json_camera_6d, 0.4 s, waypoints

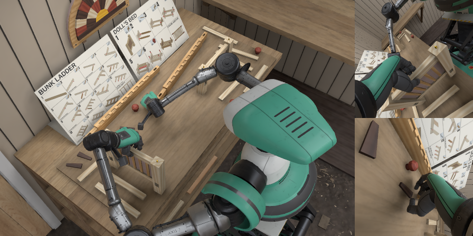R -105 -46 1614, 35 21 92, -73 -56 40, 16, tips 17 25 106, 17 69 108, 6 43 74, -10 40 66, -22 39 60. L -157 121 1256, 3 54 84, -71 60 -36, 12, tips 17 -33 124, 21 -61 126, 3 -57 125, -12 -54 122, -28 -54 109. Base. Camera 1320, 0 -58 -82
{"right": {"position": [-0.105, -0.046, 1.614], "rotation": [-0.595, 0.803, 0.041, -0.726, -0.558, 0.401], "gripper": 0.016, "thumb": [0.017, 0.025, 0.106], "index": [0.017, 0.069, 0.108], "middle": [0.006, 0.043, 0.074], "ring": [-0.010, 0.040, 0.066], "little": [-0.022, 0.039, 0.060]}, "left": {"position": [-0.157, 0.121, 1.256], "rotation": [0.699, 0.589, -0.405, -0.715, 0.598, -0.362], "gripper": 0.012, "thumb": [0.017, -0.033, 0.124], "index": [0.021, -0.061, 0.126], "middle": [0.003, -0.057, 0.125], "ring": [-0.012, -0.054, 0.122], "little": [-0.028, -0.054, 0.109]}, "base": [0.000, 0.000, 0.000]}

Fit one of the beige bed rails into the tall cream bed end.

{"right": {"position": [-0.109, -0.035, 1.629], "rotation": [-0.560, 0.828, 0.030, -0.762, -0.529, 0.374], "gripper": 0.016, "thumb": [0.017, 0.025, 0.107], "index": [0.017, 0.068, 0.107], "middle": [0.006, 0.043, 0.075], "ring": [-0.010, 0.040, 0.066], "little": [-0.021, 0.039, 0.060]}, "left": {"position": [-0.157, 0.122, 1.258], "rotation": [0.698, 0.589, -0.407, -0.715, 0.597, -0.363], "gripper": 0.000, "thumb": [0.017, -0.066, 0.108], "index": [0.020, -0.046, 0.121], "middle": [0.005, -0.047, 0.121], "ring": [-0.012, -0.047, 0.119], "little": [-0.028, -0.054, 0.109]}, "base": [0.000, 0.000, 0.000]}
